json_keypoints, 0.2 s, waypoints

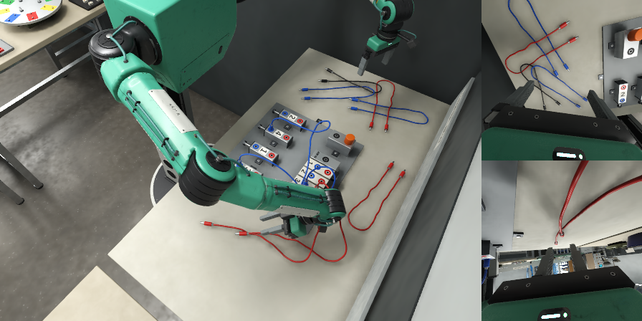R 553 -250 65, -64 -50 -58, 61 -79 0, 34. L 556 431 210, -1 0 -100, -39 -92 1, 110. Base. Camera 725 -598 956, -34 46 -82, 81 59 -1
{"right": {"points": [630.1, -190.5, 135.2, 536.6, -228.8, 65.1, 569.5, -271.4, 65.1]}, "left": {"points": [556.5, 431.5, 330.0, 530.7, 371.0, 210.4, 580.9, 490.9, 209.6]}, "base": [0.0, 0.0, 0.000]}

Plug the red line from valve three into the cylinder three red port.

{"right": {"points": [605.4, -208.3, 115.8, 513.6, -248.2, 45.1, 544.1, -287.5, 45.1]}, "left": {"points": [556.2, 430.7, 330.5, 530.7, 370.3, 210.7, 580.4, 490.5, 210.2]}}
